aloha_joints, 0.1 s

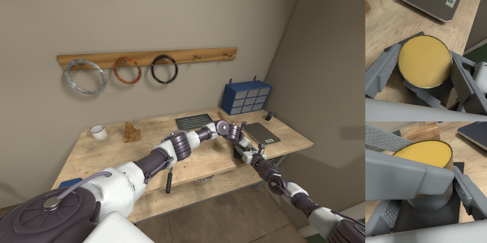R joints 57 20 -88 54 10 0 -110, 774 -37 40, 79 55 -28, 57 -82 0, 75. L joints 63 6 -56 51 -37 -30 -118, 773 -38 79, 63 -38 -68, -52 -86 0, 80. Torso joints 738. Camera 133 42 642, 69 39 -61, 49 -87 0
[1.098, 0.100, -0.981, 0.884, -0.643, -0.526, -2.061, 0.77, 0.994, 0.352, -1.529, 0.950, 0.166, 0.004, -1.922, 0.72, 0.738]

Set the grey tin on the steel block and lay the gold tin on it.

[1.098, 0.099, -0.981, 0.884, -0.643, -0.527, -2.060, 0.92, 0.994, 0.350, -1.529, 0.946, 0.165, 0.006, -1.921, 0.62, 0.738]
